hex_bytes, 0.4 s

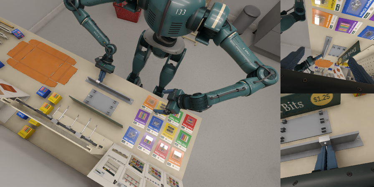R -183 843 457, -34 69 -64, -89 -1 46, 3. L 169 689 262, -57 77 29, -46 0 -89, 110. Base. Camera 878, 8 91 40, 100 -9 0

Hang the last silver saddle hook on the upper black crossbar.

8AD803763800800800FFF800800800800800800000800800800
